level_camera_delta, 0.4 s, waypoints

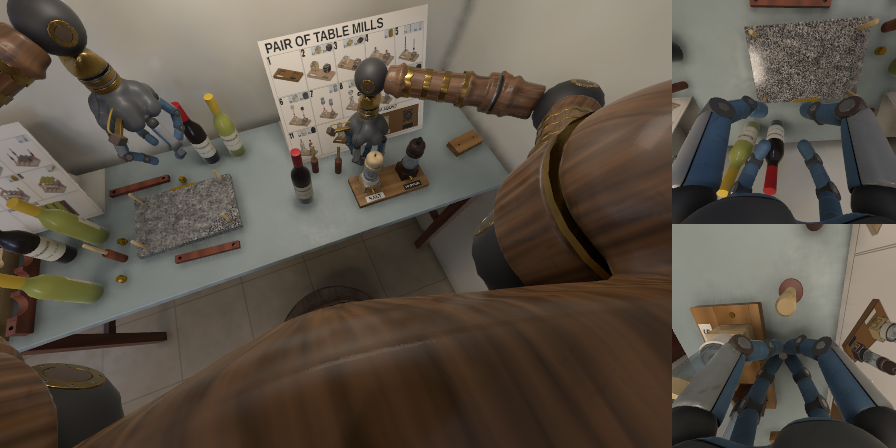R 95 704 538, 3 100 -8, 49 6 87, 12, tips 0 -17 178, 15 0 178, 0 15 178, -17 -1 178. L -445 522 435, 0 100 0, -49 0 -87, 68, tips 0 44 179, 44 0 179, 0 -44 179, -44 0 179. Base. Camera 1621, 0 92 38, 100 0 0

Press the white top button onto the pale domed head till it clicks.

R501386483499500500488t500510494i483500490m500484491r516500490 L500500500t500500500i500500500m500500500r500500500 B500500500
